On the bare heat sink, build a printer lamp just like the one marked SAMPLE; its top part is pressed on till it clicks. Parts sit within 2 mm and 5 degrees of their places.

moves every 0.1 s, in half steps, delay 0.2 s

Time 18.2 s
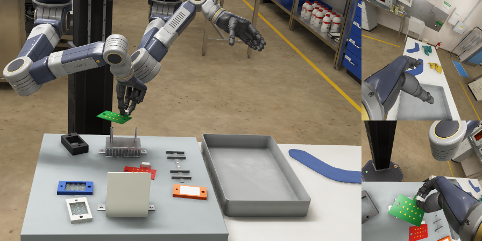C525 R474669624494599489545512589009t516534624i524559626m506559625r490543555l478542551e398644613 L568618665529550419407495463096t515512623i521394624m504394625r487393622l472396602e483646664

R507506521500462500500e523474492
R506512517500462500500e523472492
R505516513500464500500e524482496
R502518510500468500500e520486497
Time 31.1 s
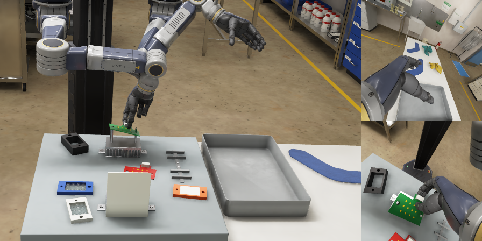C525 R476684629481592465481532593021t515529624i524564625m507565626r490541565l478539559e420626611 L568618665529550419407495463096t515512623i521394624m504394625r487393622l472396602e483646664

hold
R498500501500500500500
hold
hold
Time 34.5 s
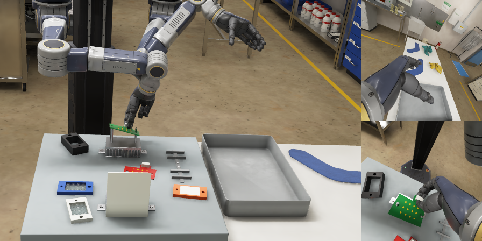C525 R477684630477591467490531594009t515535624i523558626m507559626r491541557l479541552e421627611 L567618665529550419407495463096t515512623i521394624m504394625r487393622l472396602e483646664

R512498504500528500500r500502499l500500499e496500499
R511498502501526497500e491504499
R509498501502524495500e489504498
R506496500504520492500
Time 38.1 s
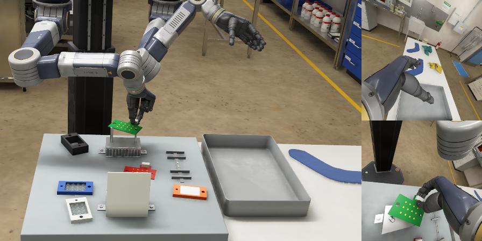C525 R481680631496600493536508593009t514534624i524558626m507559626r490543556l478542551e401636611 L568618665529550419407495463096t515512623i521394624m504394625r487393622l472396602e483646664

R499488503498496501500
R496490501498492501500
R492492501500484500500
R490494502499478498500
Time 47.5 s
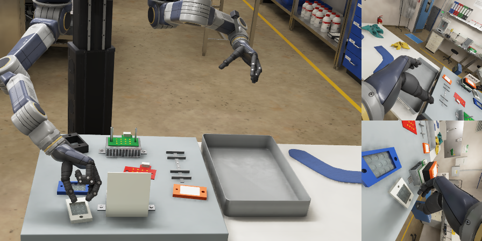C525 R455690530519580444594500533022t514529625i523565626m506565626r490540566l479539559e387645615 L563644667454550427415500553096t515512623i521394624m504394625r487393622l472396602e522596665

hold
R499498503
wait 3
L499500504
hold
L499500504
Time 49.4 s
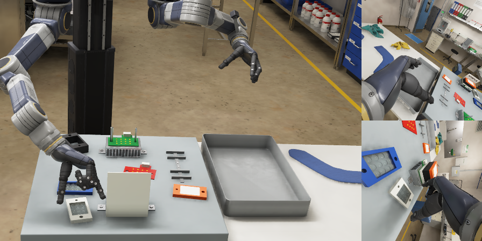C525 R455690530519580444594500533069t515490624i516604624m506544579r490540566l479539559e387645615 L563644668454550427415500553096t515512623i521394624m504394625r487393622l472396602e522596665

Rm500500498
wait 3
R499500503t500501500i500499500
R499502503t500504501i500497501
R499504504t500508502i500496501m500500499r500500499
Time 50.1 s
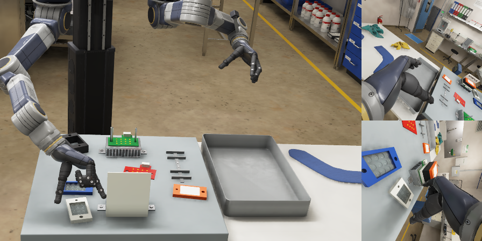C525 R455690530519580444594500533071t515488623i515604624m506544574r490540566l479539559e387645615 L563644668454550427415500553096t515512623i521394624m504394625r487393622l472396602e522596665

R499506504t500505501i500498500m500499500
R499508503t500505501i500499500m500500499
R499510503t500502500m500500501
R499508503t500503500i500502499e506498498
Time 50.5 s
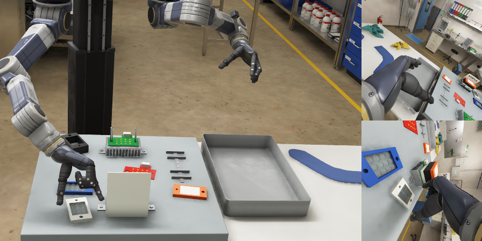C525 R455691530519580444594500533061t515495625i515597626m506543574r490540566l479539559e387645616 L563644668454550427415500553096t515512623i521394624m504394625r487393622l472396602e522596665

R499508503500502500500t500503499i500503498e503496497
R499506503t500503499
R499508503t499504500i499500498
R499508503t499505500i499497498
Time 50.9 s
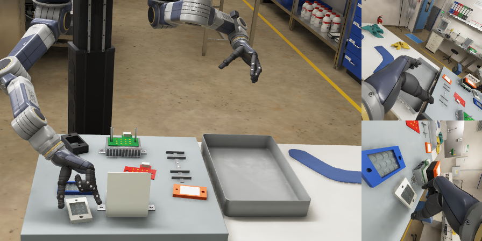C525 R455694530519580444595500532054t516499624i515593627m506543575r490540566l479539559e387646616 L563644668454550427415500553096t515512623i521394624m504394625r487393622l472396602e522596665

R499510503i500504499m500500499
R499514503t500510500i500500501m500500498r500501499l500500499
R499518503t500503500i500498499m500500499r500500501l500500501
R499518503i500492499m500500501r500500501
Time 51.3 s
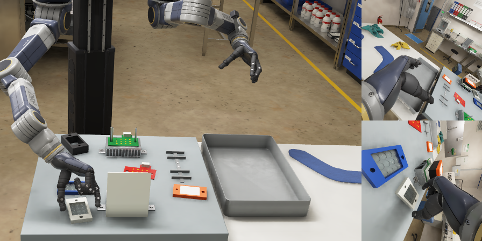C525 R455696530519580444595500532050t515504624i515593626m506543575r490540566l479539559e388647616 L563644668454550427415500553096t515512623i521394624m504394625r487393622l472396602e522596665

R499518503t500499500i500499499m500500501l500500501
R499512504t500504500i500500501m500500499r500500499l500500499
R499506504t500499500i500498500m500501500r499500500l500499500
Rt500503500i500495500m500500499r500500499l500500499
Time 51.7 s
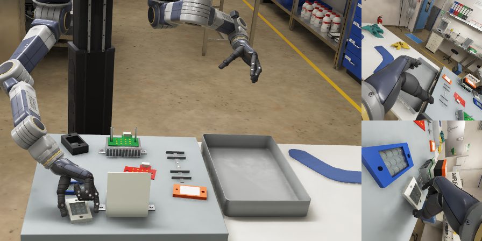C525 R454700529519580444595500532044t515507624i515589626m506543574r490540566l479539560e390648616 L563644668454550427415500553096t515512623i521394624m504394625r487393622l472396602e522596665

Rt501507500i501491500m500500498r500500498l500500498
Rt501510500i501491500m500500497r500500497l501500497
Rt501509499i501491499m500500497r500500497l501501497
Rt501509499i501491499m500500497r500500497
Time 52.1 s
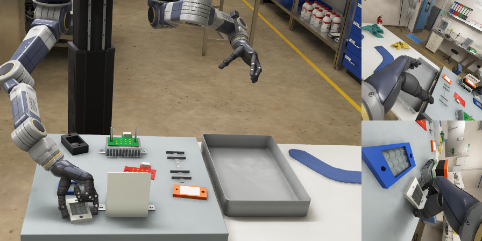C525 R455701530519580443595500532039t515511624i515585626m506544573r490540565l478539559e390649617 L563644668454550427415500553096t515512623i521394624m504394625r487393622l472396602e522596665

Rt501509499i501490499m500500497r500500497l501501498
R501500502t501510499m500500497r500500497l500500498
Ri501489499m500500497r500500497l500500498
Rt501510499m500500497r500501497l500500498
hold
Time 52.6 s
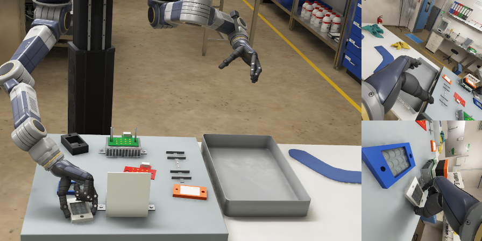C525 R455701530519580444595500532031t515516624i515581625m506544567r490540559l479540554e390649616 L563644668454550427415500553096t515512623i521394624m504394625r487393622l472396602e522596665

R499494503m500500497r500501498l500501498
R499486503
R501470502500502500500
R501454502500504500500m500501499r499502499l500501499
R499432503500514500500
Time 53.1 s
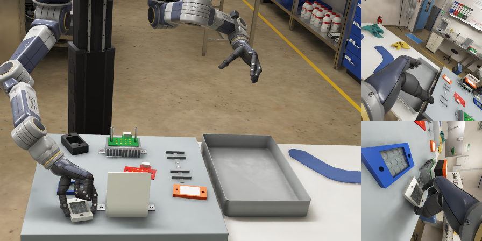C525 R455700530519580444595500532031t515516624i515580625m506544563r490541557l478541551e389648616 L563644667454550427415500553096t515512623i521394624m504394625r487393622l472396602e522596665

R501414504500526500500e459464498
R504406505500534500500e460454495
R504408505500536500500e469446492
R504410505500536500500e480440490
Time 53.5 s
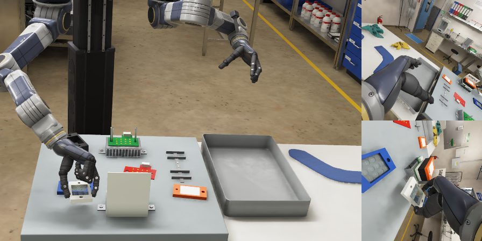C525 R455681530508580441599501515032t515516624i515580625m506545562r490543556l478542551e381641616 L563644668454550427415500553096t515512623i521394624m504394625r487393622l472396602e522596665

R505412507500536500500e488434490
R506426517499536498500
R508446533499536498500
R511472553502538499500
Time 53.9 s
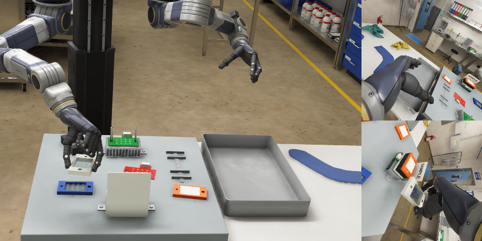C525 R455663531492580441599501487032t515516624i515580625m506545562r490543556l478542551e376627614 L563644667454550427415500553096t515512623i521394624m504394625r487393622l472396602e522596665

R514492569502538499500
R516506579500536500500
R518514585500536500500
R519518587502538499500e524496489
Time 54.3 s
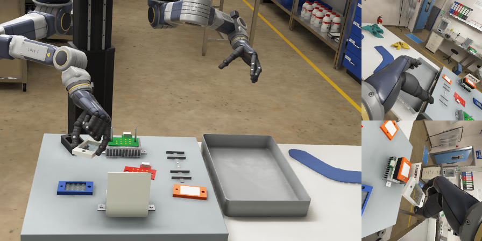C525 R457660543478580444593500464032t515516624i515580625m506545562r490543556l478542551e374621615 L563644668454550427415500553096t515512623i521394624m504394625r487393622l472396602e522596665

R517518588502538499500 Le498496501
R516518586500538500500
R517518588500538500500 L501498504500500500500
R517522589503536501500
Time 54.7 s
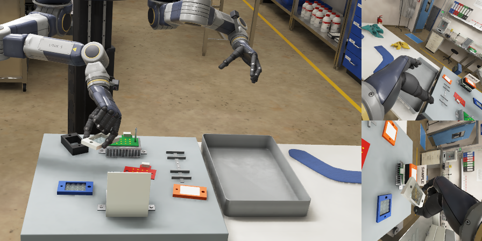C525 R460664564463580454577499437032t515516624i515580625m506545562r490543556l478542551e381620612 L563644668454550427415500553096t515512623i521394624m504394625r487393622l472396602e522595666

R517520588503536501500 L499500503
R516518586501538502500
R517520588501538502500
R515520588503538501500e589508498
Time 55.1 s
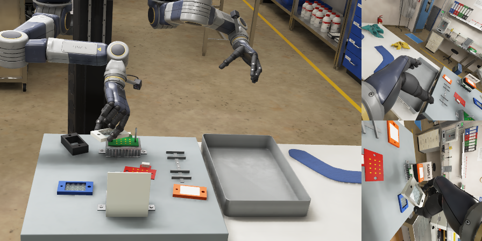C525 R463668581453581464560499420032t515516624i515580625m506545562r490543556l478542551e391623610 L563644668454550427415500553096t515512623i521394624m504394625r487393622l472396602e522595666

R515520588503538501500e594482502
R515520588503538501500e596458506
R514520586503536501500e594440513 Le497502499
R511514572503532501500e583438519
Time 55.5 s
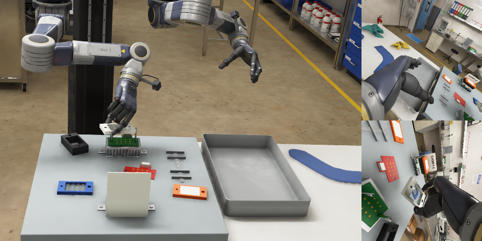C525 R467673603444581480532499405032t515516624i515580625m506545562r490543556l478542551e415621609 L563644668454550427415500553096t515512623i521394624m504394625r487393622l472396602e522595666

R508510559503526501500e567454520
R507510542503518501500e547472517
R503506526503512501500e527486511
R501500515e515488507
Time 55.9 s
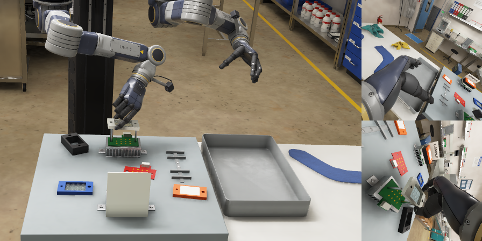C525 R469676616441580492514500401032t515516624i515580625m506545562r490543556l478542551e429611613 L563644668454550427415500553096t515512623i521394624m504394625r487393622l472396602e522595666

R498500507e508484505
R497500503500502500500
hold
hold
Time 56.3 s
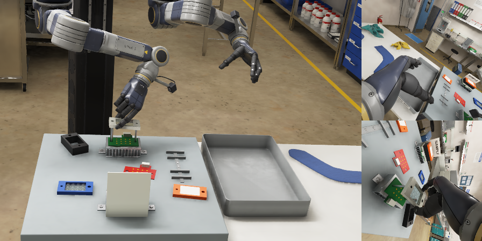C525 R469677618441580494511500401032t515516624i515580625m506545562r490543556l478542551e432608614 L563644668454550427415500553096t515512623i521394624m504394625r487393622l472396602e522595666

L498498501
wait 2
R498500501500500494500e496492499
R496502501500500489500e491486499
R496502501500502489500
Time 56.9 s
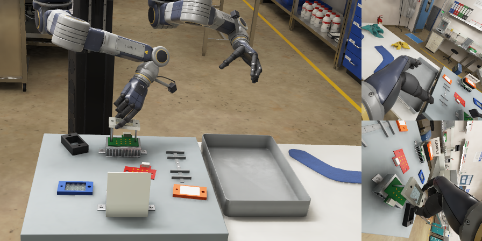C525 R469676618440580494510500401032t515516624i515580625m506545562r490543556l478542551e432608614 L563644668454550427415500553096t515512623i521394624m504394625r487393622l472396602e522595666

R496502501501502491500e491486499
R497504503500500494500e499482503
R498506501e504484505
R499508503e506488504
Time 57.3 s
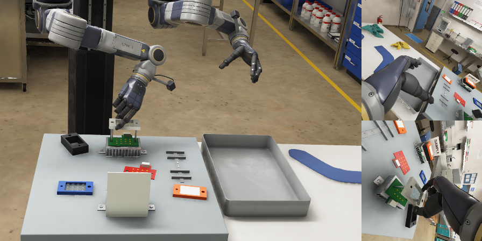C525 R469677618446584495510500400032t515516624i515580625m506545562r490543556l478542551e430605614 L563644668454550427415500553096t515512623i521394624m504394625r487393622l472396602e522595666

R499508503e506490504
R498506501e506490504
R498506501e506490504
R498504501e503492503
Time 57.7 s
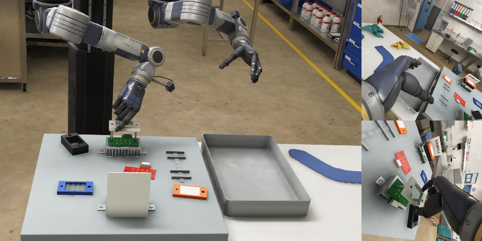C525 R469679618447585494510500400032t515516624i515580625m506545562r490543556l478542551e431602615 L563644668454550427415500553096t515512623i521394624m504394625r487393622l472396602e522595666

hold
hold
hold
R498504501
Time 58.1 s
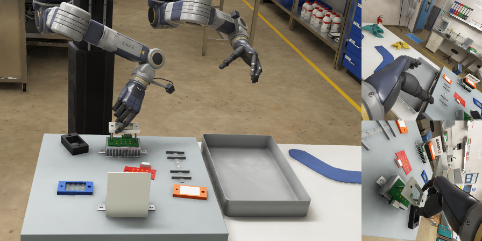C525 R469680618447585495510500400032t515516624i515580625m506545562r490543556l478542551e432601616 L563644668454550427415500553096t515512623i521394624m504394625r487393622l472396602e522595666

R498510501
R499520503
R499528503
R498532501
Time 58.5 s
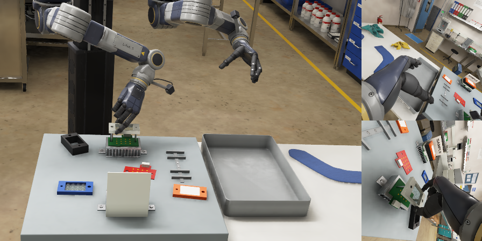C525 R469682618447585494510500400032t515516624i515580625m506545562r490543556l478542551e433602616 L563644668454550427415500553096t515512623i521394624m504394625r487393622l472396602e522595666

R498532501
R499526503
R498518501
R498510501
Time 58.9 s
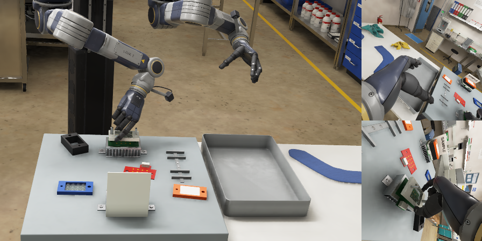C525 R469688618447585494510500400032t515516624i515580625m506545562r490543556l478542551e434606615 L563644668454550427415500553096t515512623i521394624m504394625r487393622l472396602e522595666

R498506501t501508499i500493499
Rt500503500i500498500
R499498503t500499500i500501500
Rt500498500i500502500
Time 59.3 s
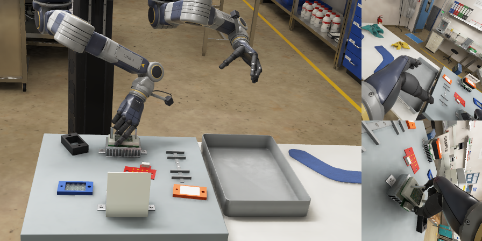C525 R469691618447585494510500400032t515516624i515580625m506545562r490543556l478542551e434609615 L563644668454550427415500553096t515512623i521394624m504394625r487393622l472396602e522595666

R496498501t500497500i500503500
Rt500496500i500503500
Rt500496500m500499502r500499501l500499501
R498498501i501500500m500499506r500497503
Ri500499500m500499508r500498506l501498505
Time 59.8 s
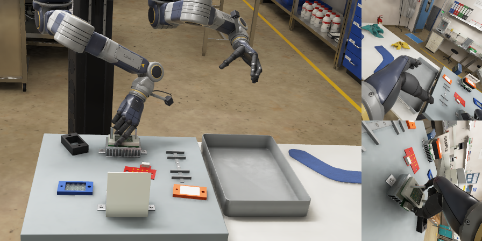C525 R469691618447585494510500400038t514512624i515585625m506545562r490543556l478542551e434608615 L563644668454550427415500553096t515512623i521394624m504394625r487393622l472396602e522595666

Rm500499507l501499503
Rm500500505l501499505
Rm500500503r500500502l500499504
Rm500500502r500500502l500499504 Li499500500m500507500r500502500
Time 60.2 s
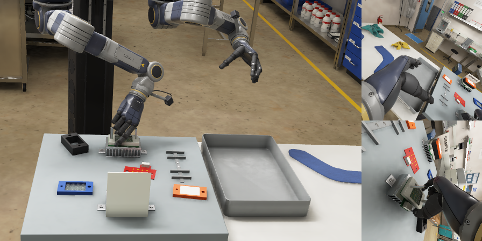C525 R469691618447585494510500400039t515510624i515584625m506543571r490540562l478540555e434608615 L563644668454550427415500553096t515512623i521394624m504394625r487393622l472396602e522595666

Rr500500502 Li497500500m500533494r500520501l501508504
Rr500500502l501500501 Li495500500m501555473r501551487l503537506
Rr500500502 Lm502549457r502561457l507561486
Li497500500m502526462r502540448l506552460
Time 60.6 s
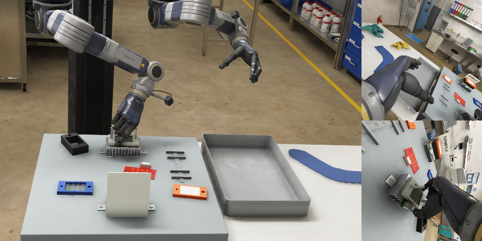C525 R469691618447585494510500400039t515510624i515584625m506543574r490540564l478539559e434608615 L563644668454550427415500553096t515512623i520394624m504407625r487400622l472398603e522595666

Lm501507480l504524456
Lm500502493r501501488l500503475
Lm500500495r500500498l500500492
R499498503 Lt500499500i500501500r500500498l501500498
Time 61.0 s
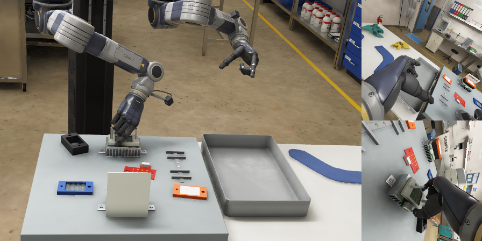C525 R469691618447585494510500400039t515510624i515584625m506543574r490540566l479539559e434608615 L563644668454550427415500553072t515512623i515395624m506456580r490460571l479462571e522595666

R499492503 L491500499502504499500l501500498e493492498
R498486501 L482502496505508496500t500499500r500500498e484486497
R498474501e496478501 L468506488508512493500r500500498l500500498e471480498
R496460499e490470502 L455510482514518491500t500499501i500501501e458480496
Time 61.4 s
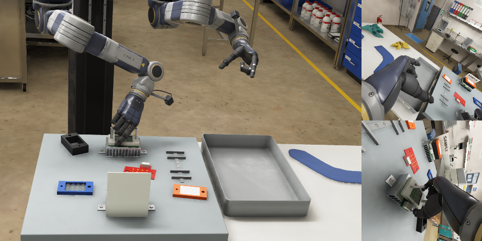C525 R469690618447585494510500400039t515510624i515584625m506543574r490540566l479539559e434607615 L562644667453551428416500555070t515511623i515396624m506456575r490460568l479461562e521594666

R490446495502500493500e471462496 L443512478517524488500e440490488
R481436490502500487500e446454492 L435514474518528485500t500498501i500502501e428504484
R469438479503500478500e417452488 L431516474517528483500e420512484
R463450475502500471500 L436514476514526484500e421512488
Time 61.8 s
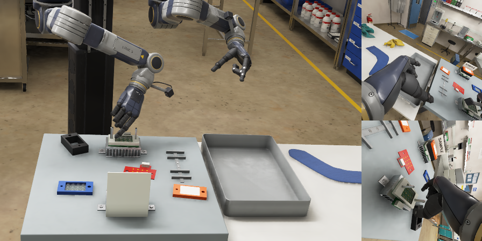C525 R469682618449586495510500400039t515510624i515584625m506543574r490540566l479539559e431602615 L554647664448560439424500565069t515510623i515396624m506456575r490460566l479461560e513591664

R473472484501500480500e426490489 L461508486509516488500
R490492495502500493500e466526487 L487502498
Re486540486 L501500502500502500500t500499500i500501500
R491488493500500489500 L485506493503510497500t500496501i500504501m500500499l500499499
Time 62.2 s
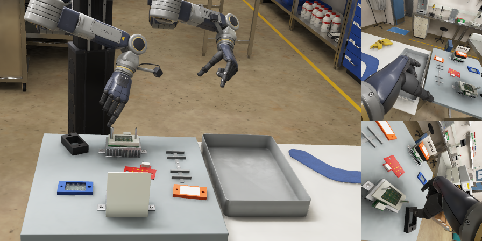C525 R463672613464593496510500401039t515510624i515584625m506543574r490540566l479539559e413594613 L541650660446572456436500577067t515509624i515398625m506456575r490460566l479461560e497593662

R471472479501500474500 L453512481510520488500t500499500i500501500
R453464470503500467500e376496509 L430514476512526481500t500499500e404532501
R449462470504500464500e365524515 L425514474511528479500i500501500e401546508
R453464470504500464500e365542526 L428516473511530479500t500499500i500501500e397546516
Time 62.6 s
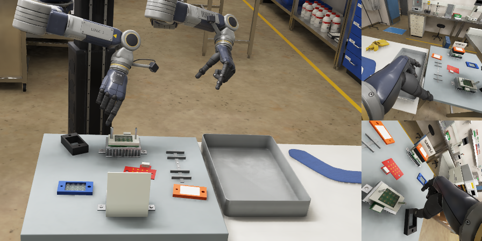C525 R461669611473596497510500401039t515510624i515584625m506543574r490540566l479539559e401598611 L537652658446576463443499582063t515506625i515401626m506456574r490460566l479461559e490594661

R459464470504500464500e371560536 L434518475509530478500t500499500i500502500e401544525
R461464469504502464500e380564550 L436518476507528478500t500497501i500504501e402542534
R457464471502502465500 L434518477507528478500t500499500i500501500e407536544
R456464471502500465500 L432518478505528479500t500497501i500503501e412530551
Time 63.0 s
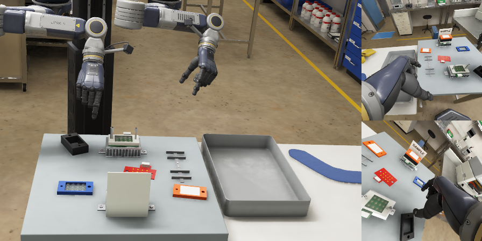C525 R451660603504600501510501401039t515510624i515584625m506543574r490540566l479539559e365609620 L519657651455588484465500594061t515505625i515402625m506456574r490460566l479461559e462606667

R457464471502500465500 L432518478503528478500t500502499i500499499e419530557
R463468473504500469500 L434518475502528476500t500498500i500503500e423548562
R468474477503500473500 L434518477502528476500t500485501i500515501m500500498r500499498l500500498
R479480484501500480500 L432520478501528478500t500498500i499500500m500500501r500499500l500501500
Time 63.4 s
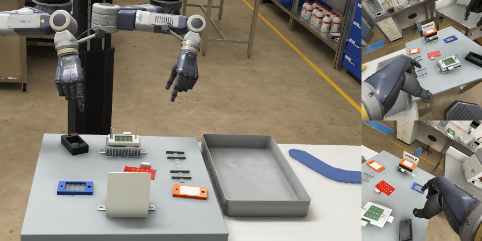C525 R443654596527596503510500400039t515510624i515584625m506543574r490540566l479539559e349617632 L507661647467594495484500599058t516504625i515405626m506456574r490460566l479461559e448612676

R488488491500500487500 L432520478498528477500t500493500i500507500m500500499r500500499l500500499
R494492496500500494500 L433518480497528475500t499507499i500493499
L431518480496528478500t499500500i500501500m500501500r500500501l501500501e463532569
L431518480494528479500t500504499i500495499m500500502e471532566
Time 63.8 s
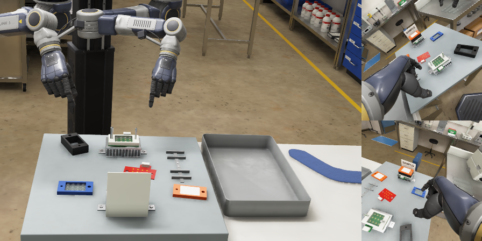C525 R438649592542591504510500401039t515510624i515584625m506543574r490540566l479539559e342624642 L490666641487599501509500600047t515496625i515412626m506456573r490460565l478461558e432624696

L431518480494530477500t500498500i500503500m500500501r500500501e478534563
L431520480494528477500t500503499i500498499e484534561
L434520481492528477500t500496500i500504500e490536555
L434520481491528480500t501486500i501513500m500500497r500500497l500500498e493538551
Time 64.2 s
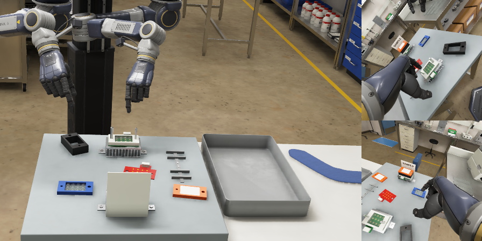C525 R438649592542590505510500401039t515510624i515584625m506543574r490540566l479539559e342625642 L475670635505600499531500595051t515498625i515410626m506456574r490460566l479461559e426631710

L434520481489528481500t500501500i500501500m500500501r500500499l500500501e498538547
L454512489491520486500t500503500i500494500m500500501r500500501l500500501e509550531
L482504498l500500501e522570509
Le531576493
